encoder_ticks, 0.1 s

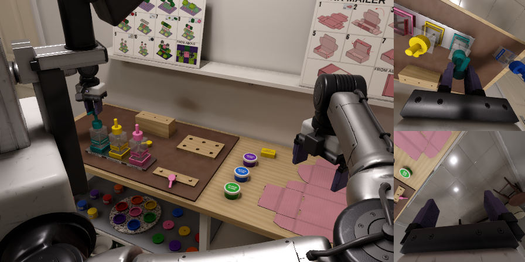R joints 107 36 -93 89 104 -98 54, 560 -187 327, 0 0 -100, 0 -100 0, 94. L joints 81 110 -81 115 93 -89 -129, 271 597 197, 0 0 -100, -72 70 0, 25. Torso joints 346. Base. Camera 70 -513 728, 44 74 -51, 87 -50 1
3269,2458,995,3066,3231,935,2663,94,2970,3297,1124,3358,3104,1036,583,25,346,0,0,2048

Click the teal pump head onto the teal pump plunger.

3270,2459,995,3066,3231,935,2663,94,2966,3298,1116,3361,3101,1045,585,0,345,0,0,2048
